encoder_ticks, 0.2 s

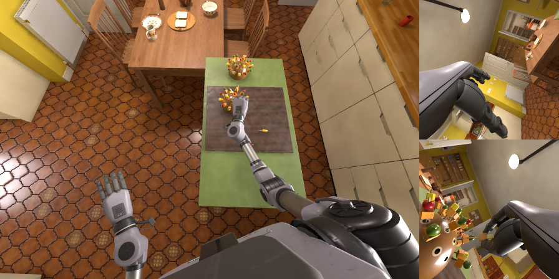R joints 5 5 69 -115 -37 95, 584 -359 150, 54 -70 -47, 68 2 74, 2, tips 15 34 124, 21 56 126, 5 45 63, -12 43 55, -28 40 51. L joints -49 23 130 -83 -24 71, 331 315 261, 68 42 -61, -73 29 -62, 96, tips 15 12 123, 26 -105 124, 5 -106 125, -16 -106 122, -40 -102 103. Torso joints 636. Base. Camera 209 -18 840, 29 -11 -95, -35 -94 0
2100,2108,2830,736,1629,3134,2,15,34,124,21,56,126,5,45,63,-12,43,55,-28,40,51,1495,2305,3528,1104,1776,2860,96,15,12,123,26,-105,124,5,-106,125,-16,-106,122,-40,-102,103,636,0,0,2048

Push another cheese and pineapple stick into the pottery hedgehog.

2100,2109,2831,737,1629,3133,0,21,59,113,19,30,112,5,45,63,-12,42,56,-28,41,51,1495,2305,3528,1103,1776,2861,96,15,12,123,26,-105,124,5,-106,125,-16,-106,122,-40,-102,103,636,0,0,2048
